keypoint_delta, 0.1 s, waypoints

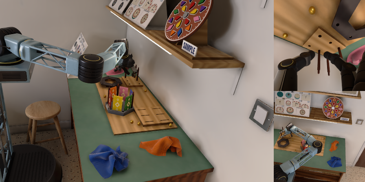R 25 634 1550, 29 86 41, -81 -1 58, 24, tips 0 -25 176, 30 124 158, 0 22 178, -30 124 157. Base. Camera 748, 5 45 89, 99 -12 0

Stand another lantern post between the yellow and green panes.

R547451581490516463499510486t500500500i500501498m500500500r500499501 B500500500
